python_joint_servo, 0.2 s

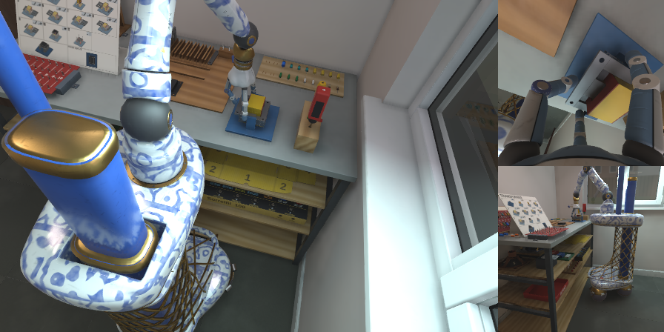R joints -11 33 -38 118 32 39 43, 441 -137 931, 1 0 -100, 0 -100 0, 98, tips 0 -14 146, 71 36 148, -69 36 149. Torso joints 584. Base. Camera -395 -291 1628, 62 6 -78, 22 -97 10
arm.servo_j([-0.195, 0.570, -0.657, 2.056, 0.558, 0.681, 0.745])
arm.gripper.move(0.098)
arm.move_thumb(0.000, -0.014, 0.146)
arm.move_index(0.071, 0.036, 0.148)
arm.move_middle(-0.069, 0.036, 0.149)
torso.move(0.584)
base.move(0.000, 0.000, 0.000)

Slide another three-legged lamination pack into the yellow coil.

arm.gripper.move(0.100)
arm.move_index(0.069, 0.041, 0.146)
arm.move_middle(-0.070, 0.039, 0.147)
